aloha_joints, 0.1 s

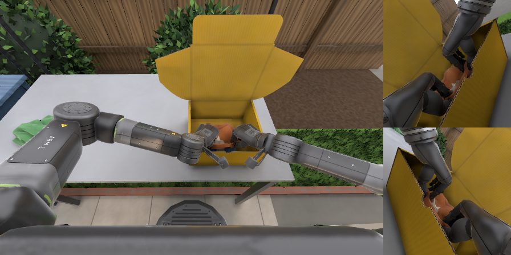R joints 34 65 -67 126 20 -39 45, 384 -183 70, 19 8 -98, 82 54 21, 2, tips 17 36 125, 21 54 127, 3 51 127, -13 47 122, -28 49 109. L joints 69 17 -105 112 12 -68 82, 384 -79 69, 19 -7 -98, -82 53 -20, 2, tips 17 -35 125, 22 -53 127, 6 -52 128, -13 -47 122, -28 -49 109. Torso joints 331. Base. Head 0 54. Camera 72 -2 631, 57 0 -82, 0 -100 0
[1.201, 0.291, -1.835, 1.958, 0.217, -1.193, 1.434, 0.02, 0.017, -0.035, 0.125, 0.022, -0.053, 0.127, 0.006, -0.052, 0.128, -0.013, -0.047, 0.122, -0.028, -0.049, 0.109, 0.601, 1.141, -1.173, 2.205, 0.351, -0.689, 0.783, 0.02, 0.017, 0.036, 0.125, 0.021, 0.054, 0.127, 0.003, 0.051, 0.127, -0.013, 0.047, 0.122, -0.028, 0.049, 0.109, 0.331, 0.000, 0.000, 0.000, 0.001, 0.949]

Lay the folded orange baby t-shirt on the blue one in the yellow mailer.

[1.221, 0.288, -1.842, 1.945, 0.296, -1.159, 1.424, 0.00, 0.019, -0.070, 0.109, 0.018, -0.031, 0.116, 0.005, -0.037, 0.120, -0.013, -0.047, 0.121, -0.028, -0.049, 0.109, 0.654, 1.140, -1.210, 2.191, 0.475, -0.710, 0.710, 0.00, 0.019, 0.071, 0.108, 0.019, 0.030, 0.117, 0.005, 0.039, 0.120, -0.013, 0.047, 0.122, -0.027, 0.049, 0.109, 0.329, 0.000, 0.000, 0.000, 0.002, 0.948]
